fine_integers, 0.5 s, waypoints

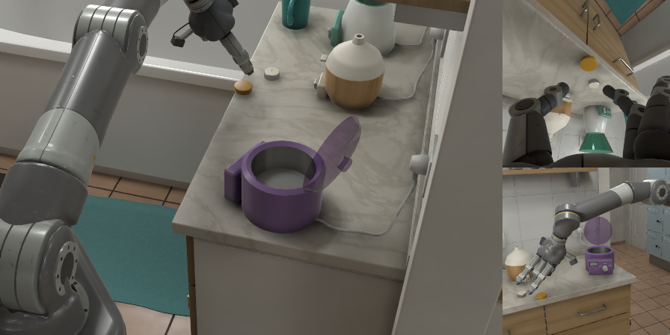R 701 562 100, 48 -5 -88, 9 100 0, 62, tips 0 -44 176, 30 122 159, 0 41 178, -30 122 159. Camera -23 -692 1014, 40 65 -65, 86 -51 2
70057,56181,9980,1197,26341,-366,6189,0,-4390,17570,3034,12202,15940,0,4129,17816,-3034,12203,15939

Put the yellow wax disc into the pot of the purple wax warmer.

70497,56832,9223,1183,26178,-260,6200,0,-4364,17572,3034,12556,15590,0,4203,17792,-3034,12557,15590
